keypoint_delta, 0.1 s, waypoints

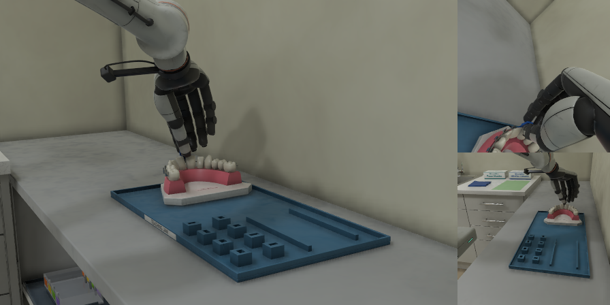R -95 207 1182, 20 96 19, -12 -17 98, 0, tips 21 55 176, 30 78 178, 6 76 177, -17 71 173, -39 74 155. Base. Camera 1159, 0 19 98, 100 2 0

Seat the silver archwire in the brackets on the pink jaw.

R500500501501501493499499507t500496500i500504500m500505500r500506500l500506500 B500500500
